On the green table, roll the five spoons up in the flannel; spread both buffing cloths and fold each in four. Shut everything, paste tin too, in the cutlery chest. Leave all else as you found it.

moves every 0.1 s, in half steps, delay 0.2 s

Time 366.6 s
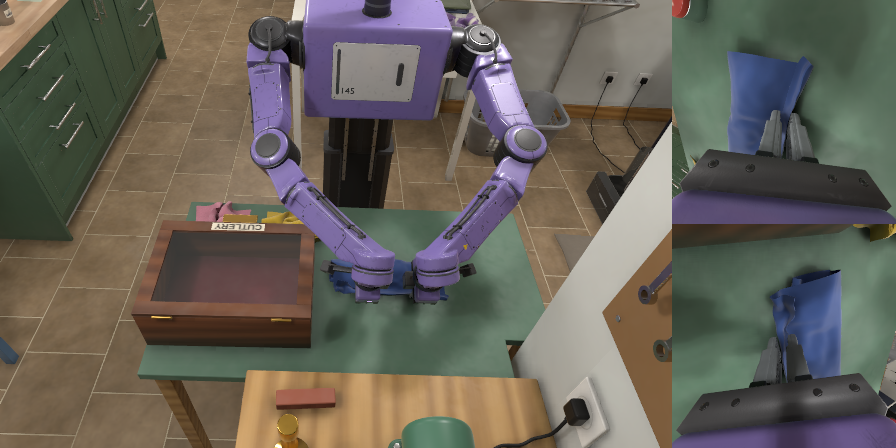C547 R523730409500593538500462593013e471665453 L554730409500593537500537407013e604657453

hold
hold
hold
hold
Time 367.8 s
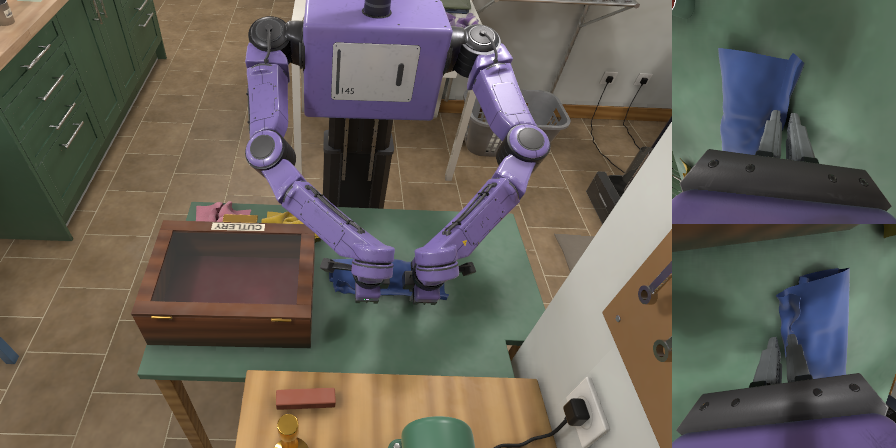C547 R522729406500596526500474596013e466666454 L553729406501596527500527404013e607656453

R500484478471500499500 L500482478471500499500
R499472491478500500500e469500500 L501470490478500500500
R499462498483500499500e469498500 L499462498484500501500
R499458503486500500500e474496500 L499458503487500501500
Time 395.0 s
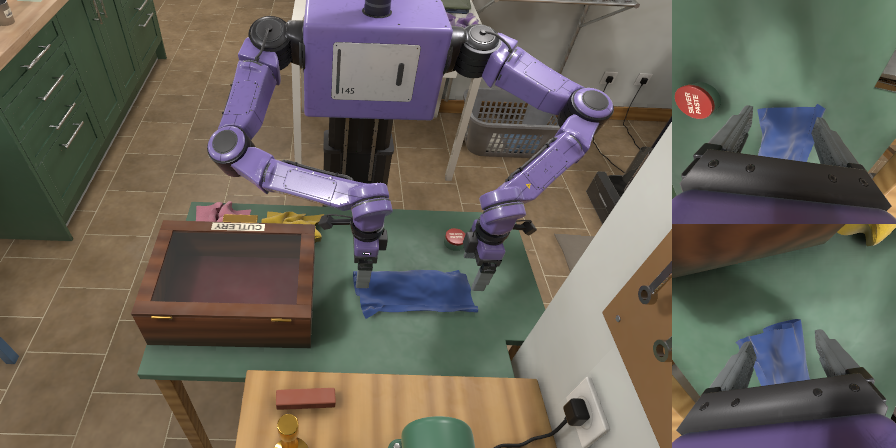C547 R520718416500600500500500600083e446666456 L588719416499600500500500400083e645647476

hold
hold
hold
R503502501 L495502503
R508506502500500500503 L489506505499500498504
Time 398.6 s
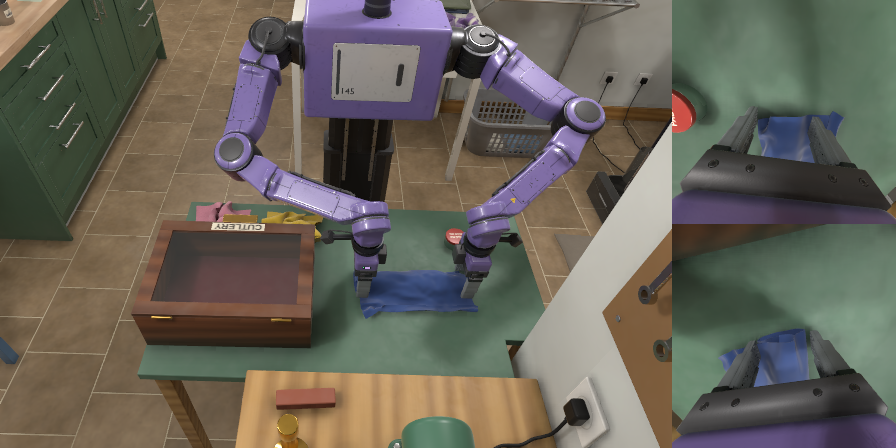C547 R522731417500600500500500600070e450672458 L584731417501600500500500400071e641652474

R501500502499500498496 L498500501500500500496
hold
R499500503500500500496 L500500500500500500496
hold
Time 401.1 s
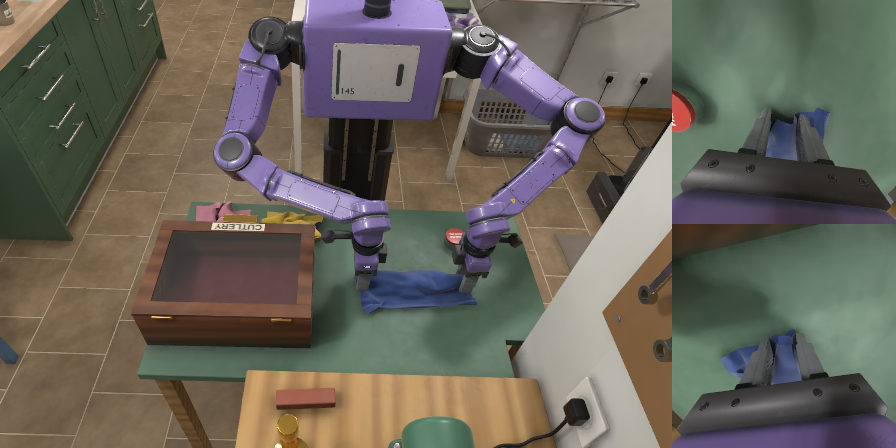C547 R522731417500600500500500600030e449672458 L584731417501600500500500400032e641652474

hold
L500500500500500500497
hold
R500500500500500500497 L500500500500500500497
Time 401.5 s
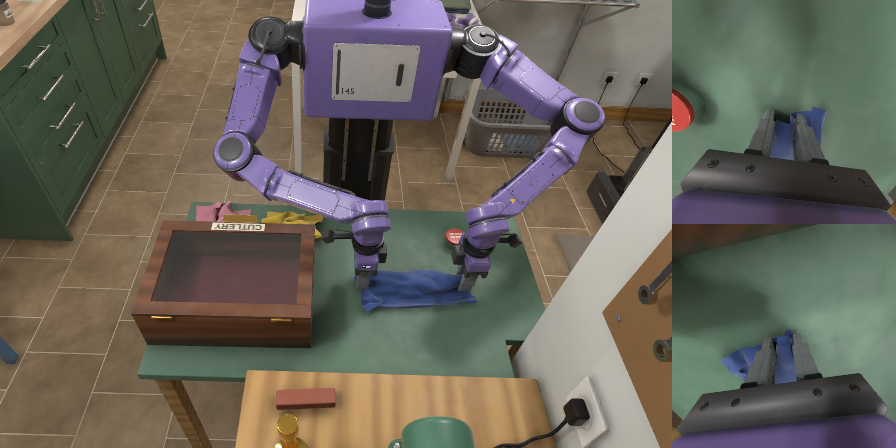C547 R523731417500600500500500600027e449672458 L584731417501600500500500400025e641652473

hold
hold
hold
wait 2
L498498501498500501503
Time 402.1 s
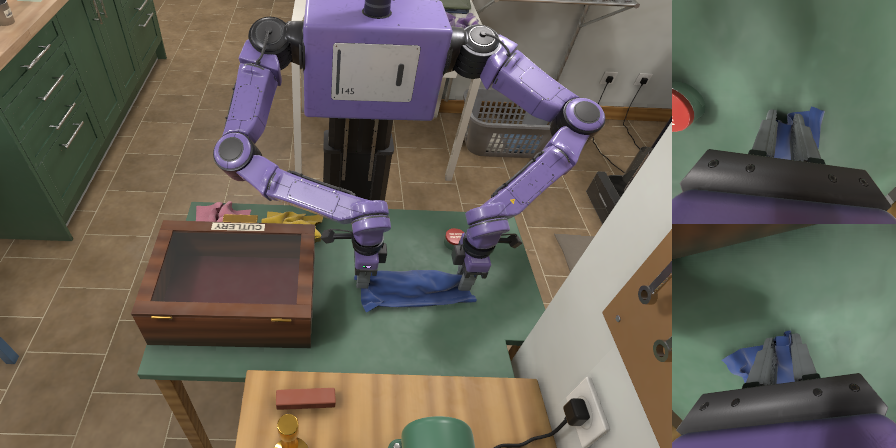C547 R523731417500600500500500600024e449672458 L584731417501600500500500400022e641652473

hold
L496500500
L494500502500500500497
L493502500
L493500500
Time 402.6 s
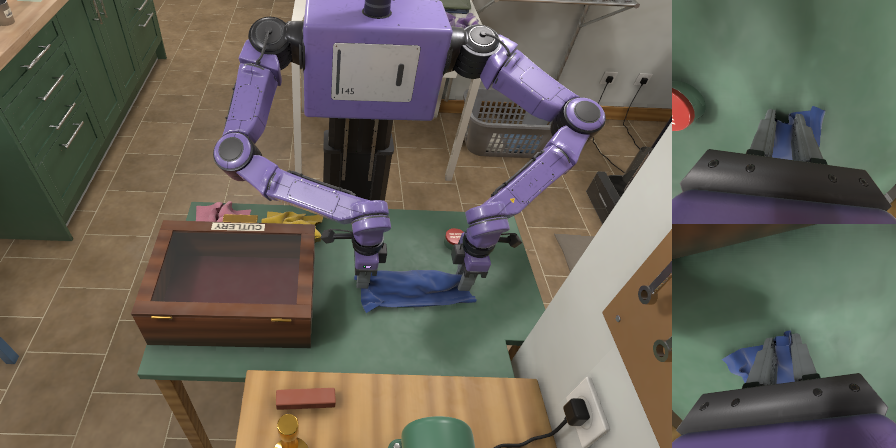C547 R523731417500600500500500600024e449672458 L583731417500600500500500400025e641652474

hold
hold
hold
R501500502500500500496 L498500501501500502496
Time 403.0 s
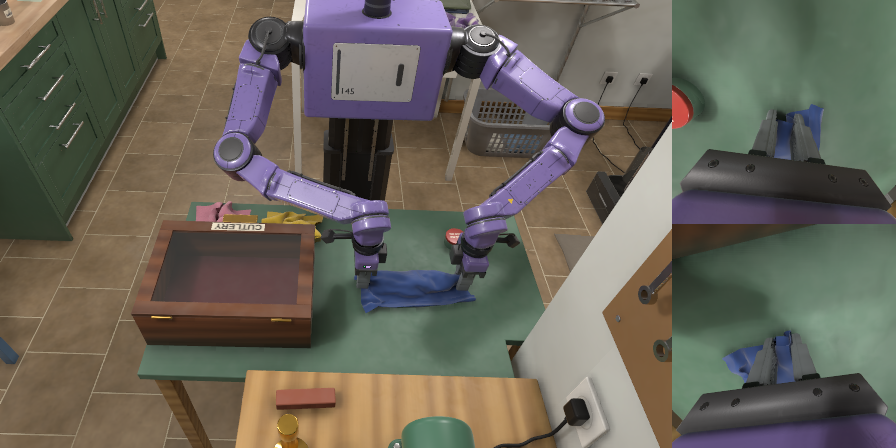C547 R523731417500600500500500600024e449672458 L582731417500600500500500400022e641652473

hold
R500500500500500500497
R500500500 L500500500500500500497
hold
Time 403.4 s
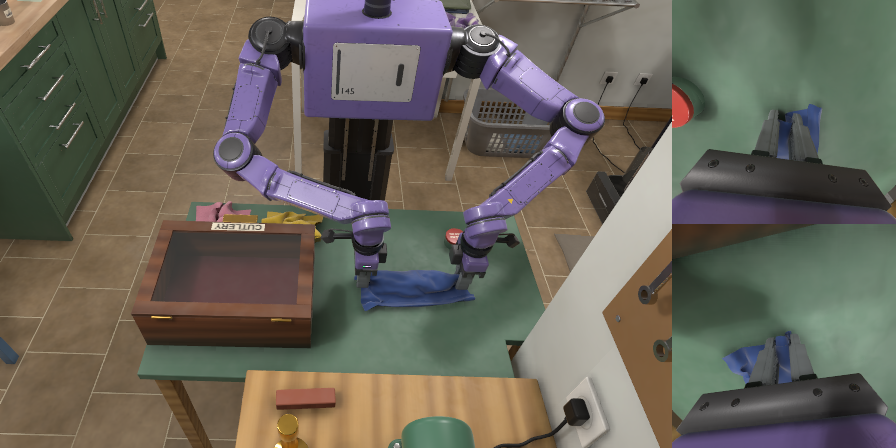C547 R523731417500600500500500600017e449672458 L582731417500600500500500400018e641652473

hold
R500500500500500500496 L500500500500500500496
hold
R500500500500500500497 L500500500500500500497
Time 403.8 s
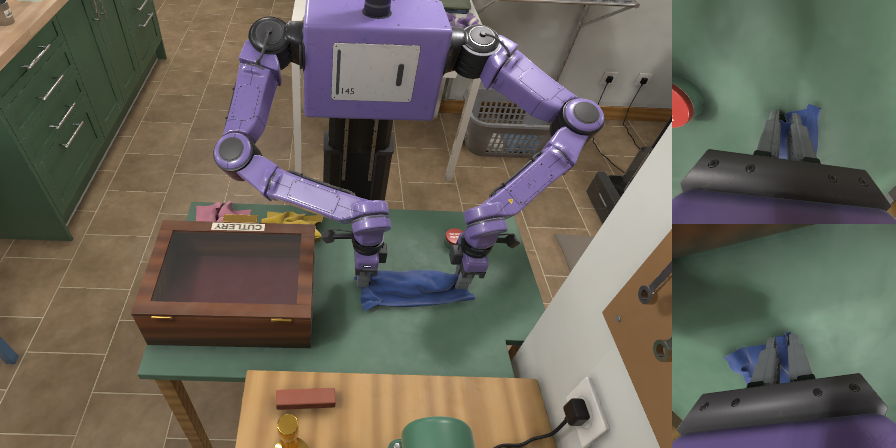C547 R523731417500600500500500600013e449672458 L582731417500600500500500400012e641652473

hold
R500500500500500500497
hold
R500500500500500500497 L500500500500500500497
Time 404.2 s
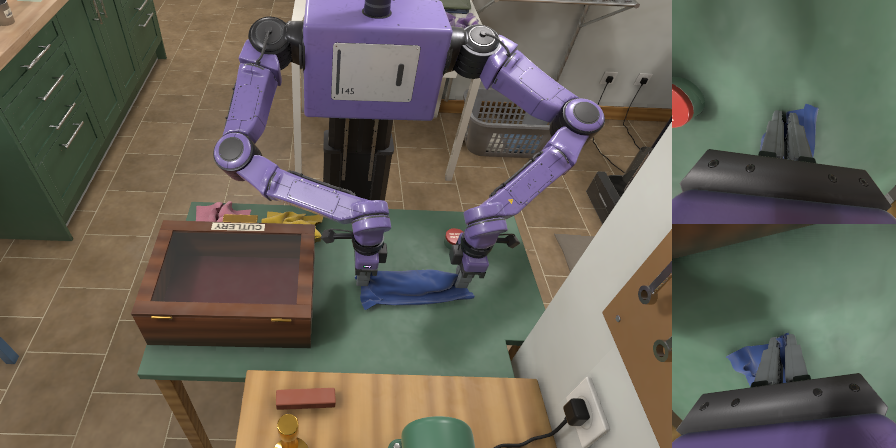C547 R523731417500600500500500600007e449672458 L582731417500600500500500400009e641652473

hold
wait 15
R501498502 L500498500
R501496502 L500496500
R501492502 L498492501
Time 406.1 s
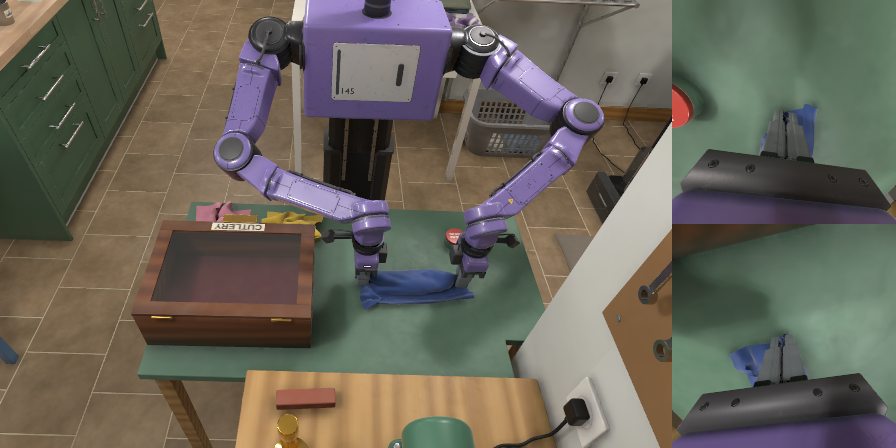C547 R523731417500600500500500600006e449671458 L582731417500600500500500400006e641652473

R500490500 L498490501
R500488500 L498486501
R500486500e502498499 L500486500
R500484500e502498499 L500484500e503500505
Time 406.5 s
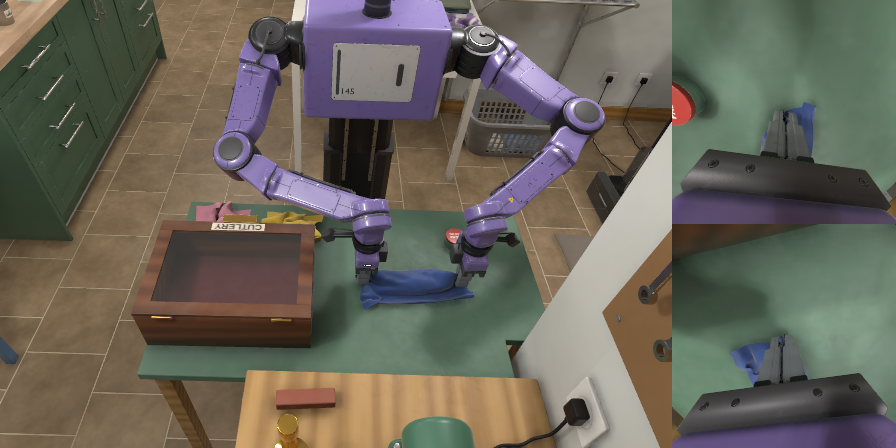C547 R523730417500600500500500600006e449671458 L582730417500600500500500400006e641652473

R503484501 L500484500
R503482501 L501484502
R500482500 L501482502
R500480500 L500480500
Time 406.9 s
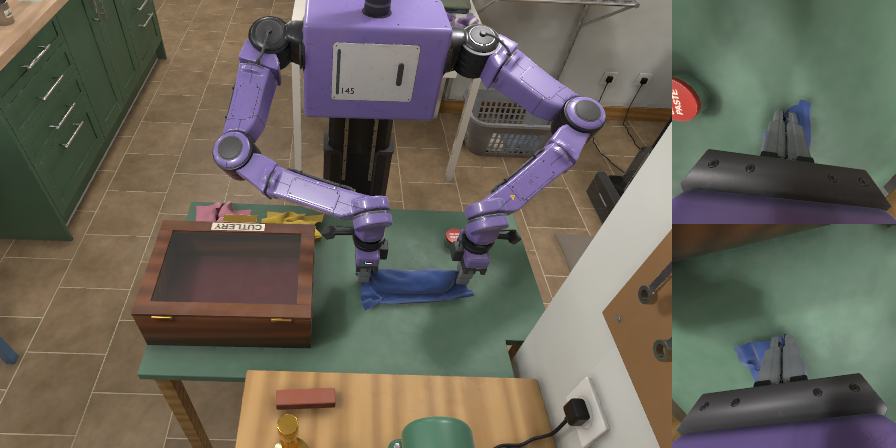C547 R523727417500600500500500600006e449670458 L582727417500600500500500400006e641651473

R500482500 L500480500
R500482500 L500482500
R500484500 L500482500
R500484500 L500484500
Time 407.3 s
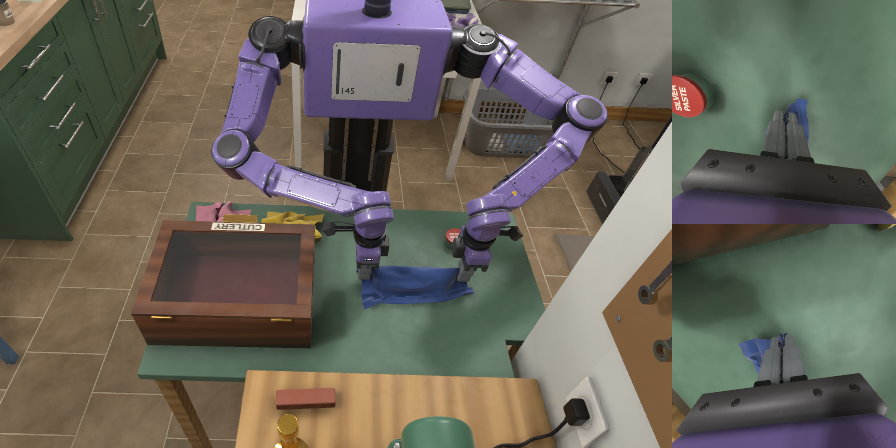C547 R523724417500600500500500600006e449669457 L582724417500600500500500400006e642650474

R498488501 L498488501
R498492501
hold
L500498500
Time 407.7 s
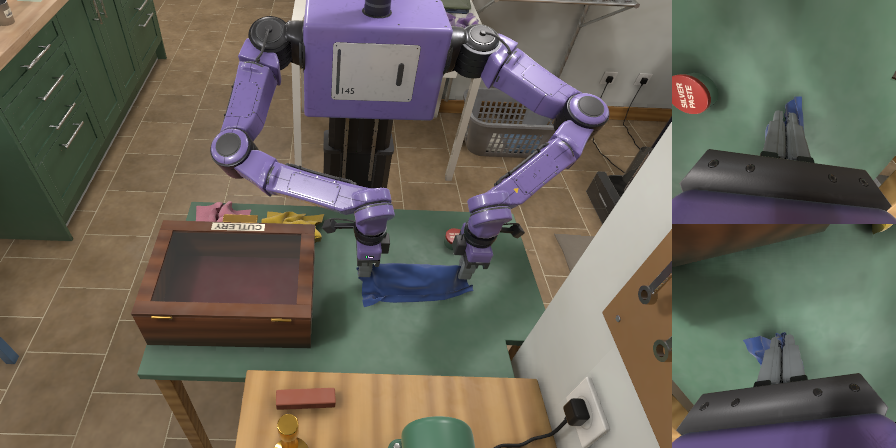C547 R523722417500600500500500600006e448668456 L582722417500600500500500400006e642649474

hold
hold
hold
hold
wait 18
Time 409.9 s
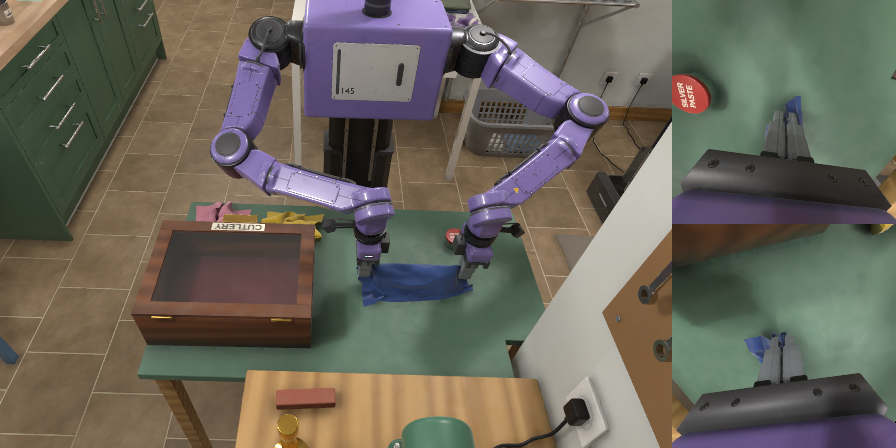C547 R523722417500600500500500600006e448668456 L582722417500600500500500400006e642649474

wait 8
R500496504503500501500 L500494504502500499500
R500492507507500500500 L500492507506500498500
R500486512512500500500e505498497 L500486514512500500500
R499482517516500499500e507496496 L499482517516500499500
R498482520519500500500 L498482520519500500500
R500484522522500500500 L500482522522500500500
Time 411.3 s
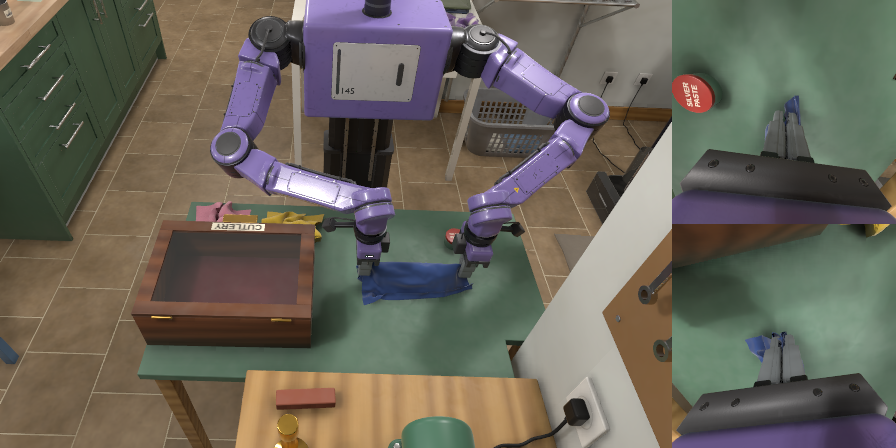C547 R523721418500600504500496600006e449667456 L582721418500600504500504400006e642648473

R501484523524500501500 L501484523523500499500
R501486523524500501500 L501486523523500499500
R501486523523500499500 L501488523523500499500
R499488524523500499500 L501488523523500499500
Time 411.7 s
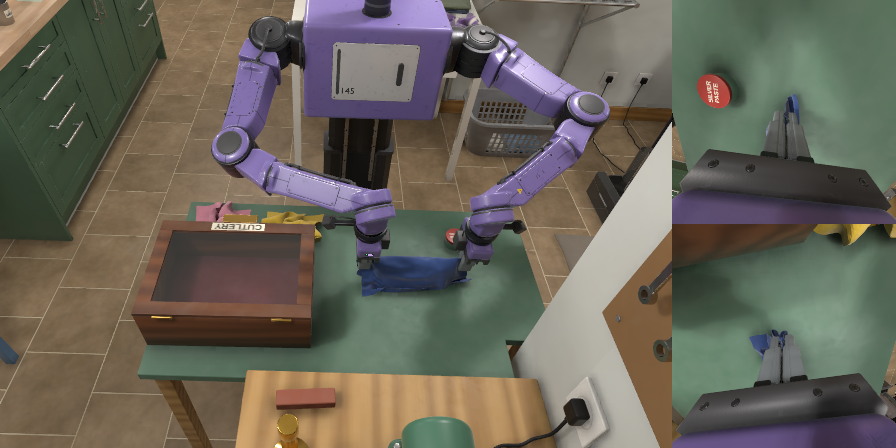C547 R523719422500599515500485599006e450665455 L582718422500599515500515401006e640647471

R500488522521500499500 L500488522522500500500e493500493
R500490522519500500500 L500490522519500500500
R499494517516500499500 L500494519517500501500
R500496514514500500500 L501496513
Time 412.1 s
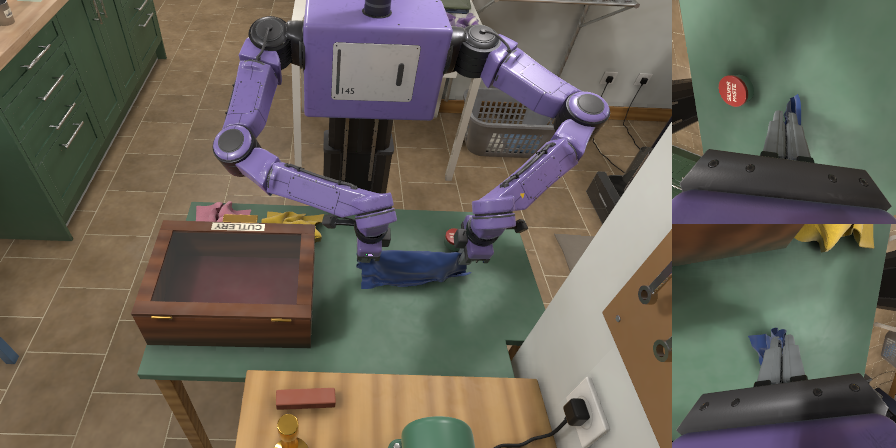C547 R523717425500596527500473596006e451663454 L582717425500596527500527404006e639646470

Re506504501 L500498507509500499500
L499498506504500500500
hold
hold
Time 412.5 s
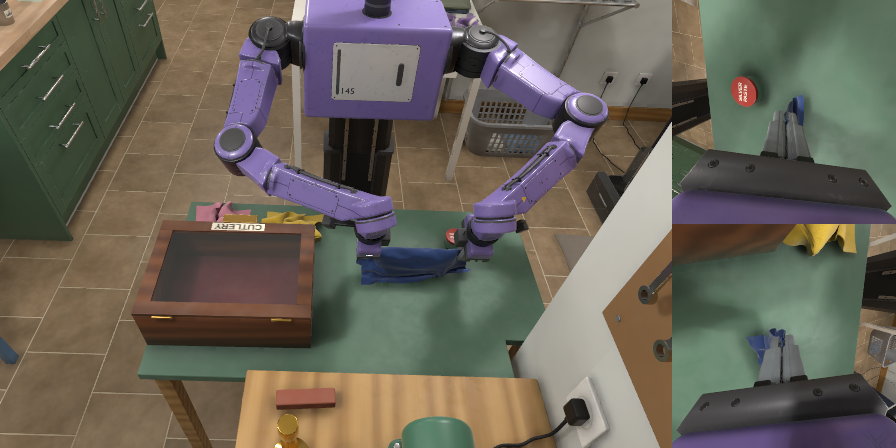C547 R523716427500594534500466594006e452663454 L582716427500594533500533406006e638646469

hold
L500500500
hold
hold
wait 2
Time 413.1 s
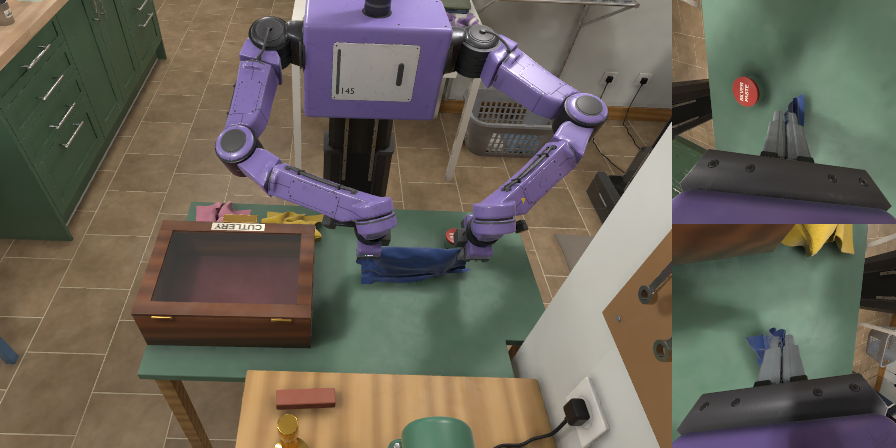C547 R523716427500594534500466594006e452664454 L582716427500594534500534406006e638646469

R501502497496500500500 L501500497496500500500
R500504493490500499500 L501504490491500501500
R500508486483500499500 L500508486484500501500
R499510484476500499500 L500512481477500501500
R500514481471500499500 L500512481472500501500
R499514484469500500500 L501514483469500500500
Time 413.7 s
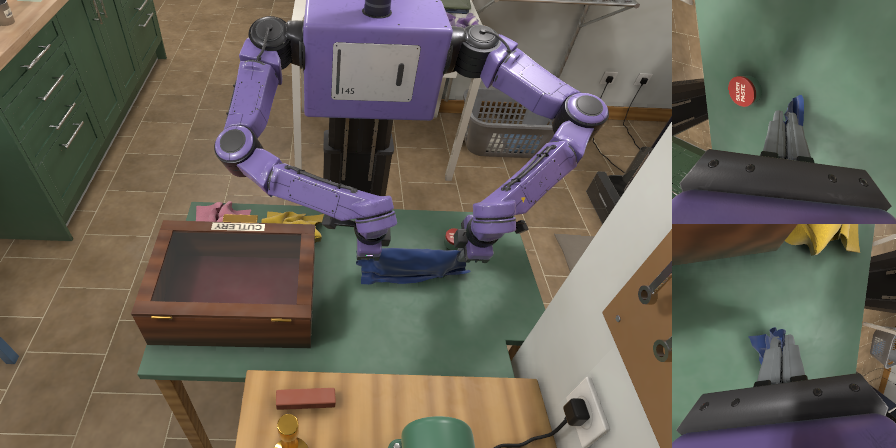C547 R523717426500596529500471596006e451664454 L582717426500596529500529404006e639647470

R499516487468500499500e483520514 L500514486469500500500
R499516491468500499500e481522515 L499516491468500502500
R501516497467500500500e480522517 L500516496467500500500
R500514500467500500500e479518516 L499516503467500500500e525512536
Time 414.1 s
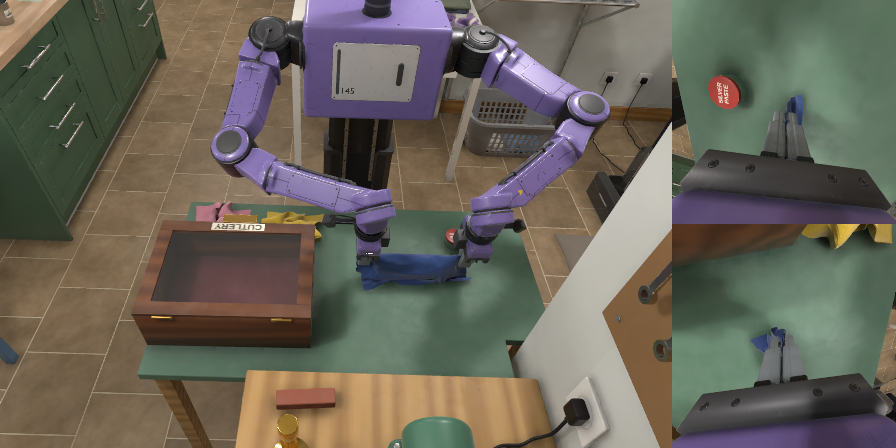C547 R523720423500599513500487599006e448667456 L582720423500599513500513401006e642648473

R500516507467500500500e477518517 L500514507467500500500
R499514510467500500500e477518517 L500514512468500502500
R499516513469500500500 L500512512468500502500
R501514513469500500500 L499512513469500500500
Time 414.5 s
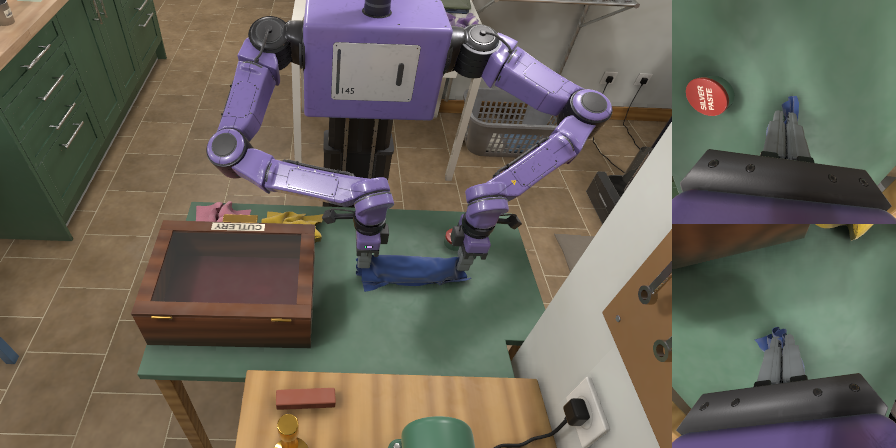C547 R523722423500600495500505600006e445670459 L582723423500600495500495400006e646649479

R500514514472500501500 L500512514472500501500
R501512516474500500500 L499512517474500500500
R499512517476500499500 L500512519477500501500
R500510519476500499500e488516515 L498512520477500501500
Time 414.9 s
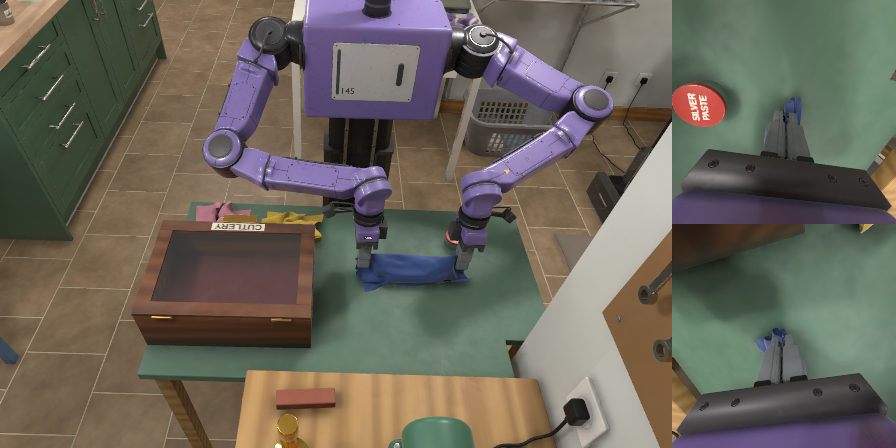C547 R523725426500598479500521598006e442672461 L582725425500598479500479402006e649650484

R500510522477498501500e489518516 L500510522477500501500
R501510523477498501500 L500510522476500499500
R501508523477500501500 L500508522476500499500
R500508522477500501500 L500508522477500501500
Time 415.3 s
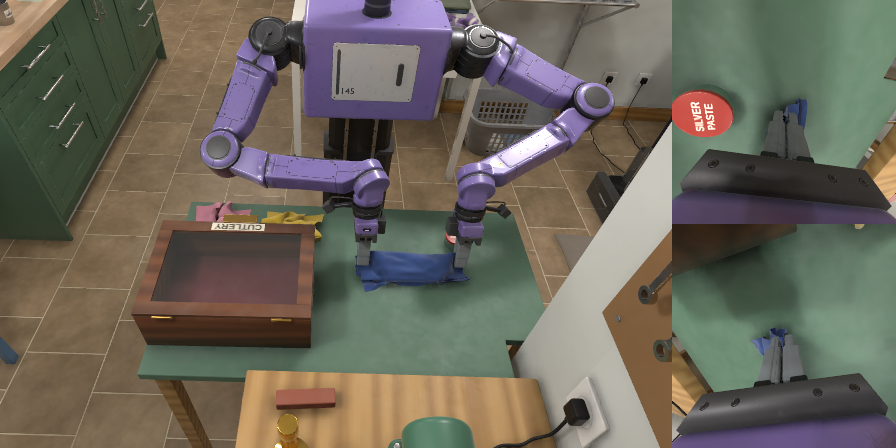C547 R523727429500594466500534594006e440674463 L582726428500594467500467406006e652650489

R500508522478500500500 L500506522477500501500
R500508522478500500500 L501506523479500501500
R500506522481500500500 L499506524481500500500
R501506523481500500500 L501506523481500500500
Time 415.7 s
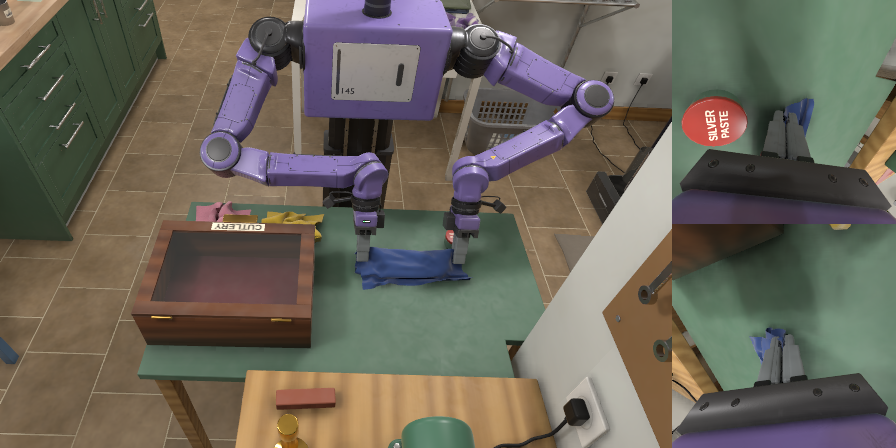C547 R523728432500589455500545589006e439676465 L582728432500589455500455411006e653651493

R500504522483500499500e500518514 L500506522483500499500
R501504521484500501500e500518514 L500506519484500501500
R499504517487500501500 L498502515487500501500
R501502513490500499500 L499502513491500501500
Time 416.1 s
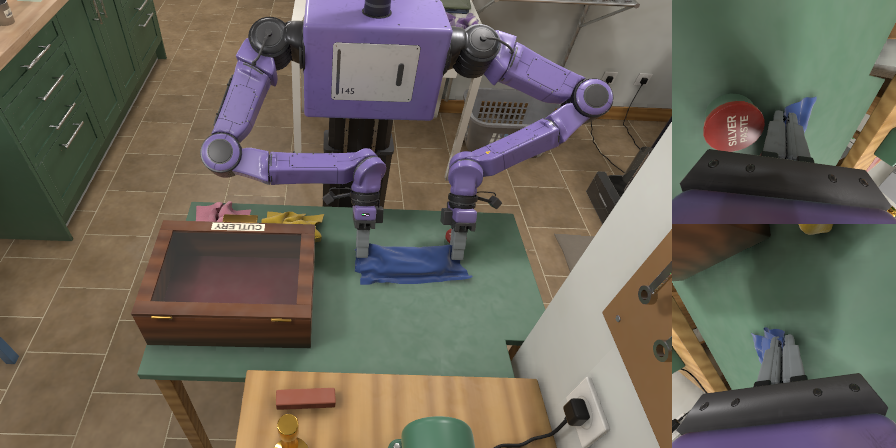C547 R523729435500584446500554584006e439678467 L582729435500584446500446416006e654652496

R501502509493500500500
L500502504497500499500
hold
hold
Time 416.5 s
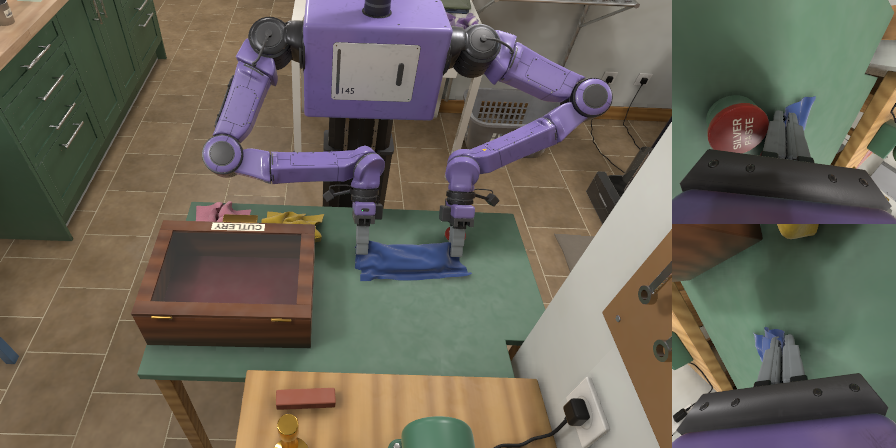C547 R523729437500581441500559581006e439679468 L582729437500581442500442419006e655652497

hold
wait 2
R499500498503500501500 L500500500
R500500496 L501500497503500501500
R499498491504500500500 L500500496
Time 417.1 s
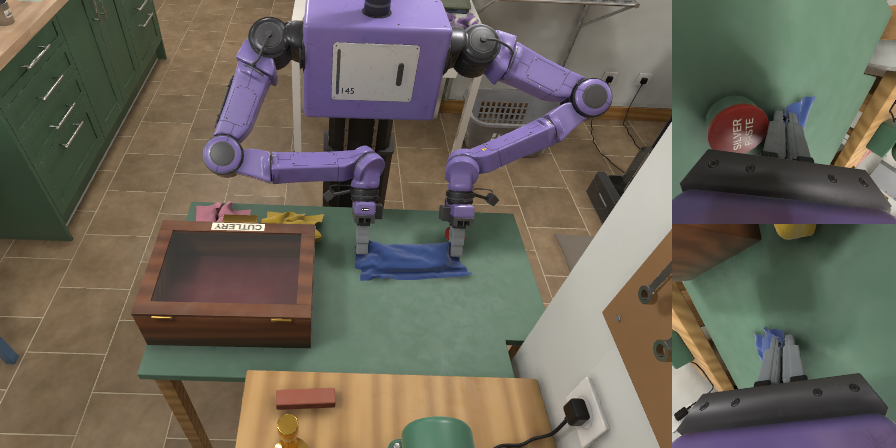C547 R523729437500581441500559581006e439679468 L582729437500581441500441419006e655652497

R499498491504500500500 L500500493504502500500
R499498491504500500500 L499500491504502500500
R500498493504500500500
hold
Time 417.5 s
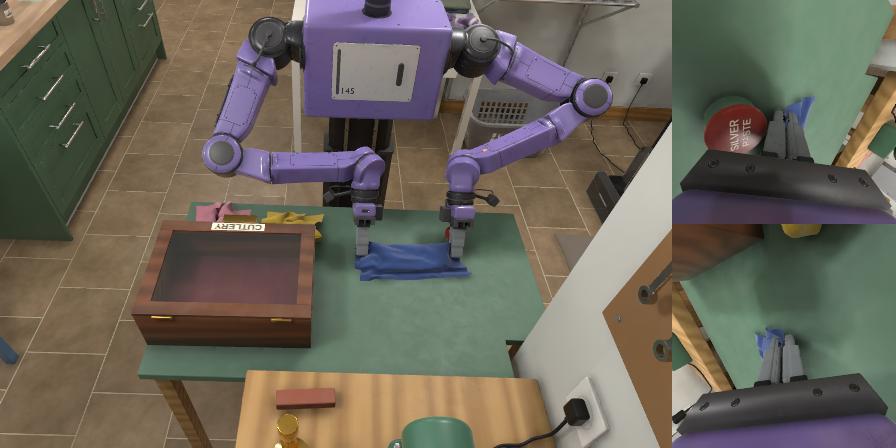C547 R523729436500582443500557582006e439679467 L582729436500582443500443418006e654652497

hold
R500500500
hold
hold
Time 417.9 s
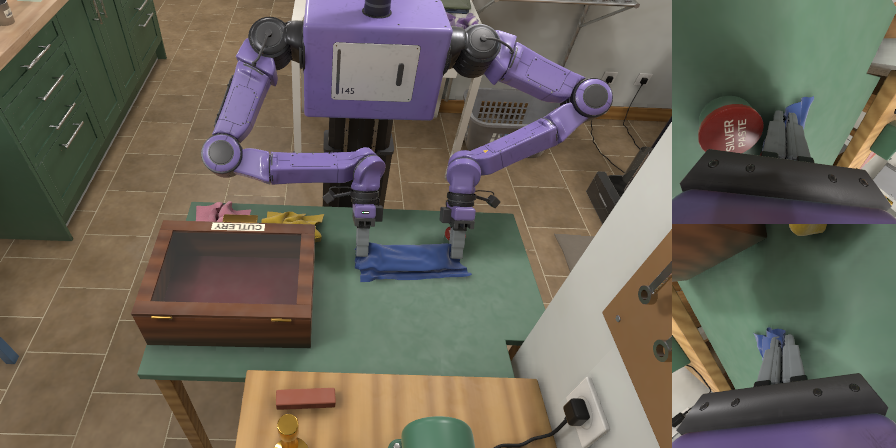C547 R523729436500583444500556583006e439678467 L582729436500583444499444417006e654652496

R500500500500500500511 L500500500500500500511
hold
R500500500500502500497
R500500500500500500491 L500500500
R500500500500500500491
